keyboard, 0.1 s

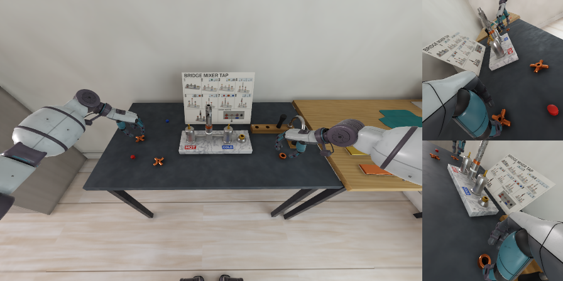R 375 575 418, -2 100 3, -63 -3 77, 46, tips 21 25 153, 34 91 155, 9 91 154. L -415 574 538, 4 100 1, -95 4 -32, 20, tips 22 -30 154, 23 -86 154, 9 -55 93. Base. Head 0 50. Camera 1411, 0 77 64, 100 0 0

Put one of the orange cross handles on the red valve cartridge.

-
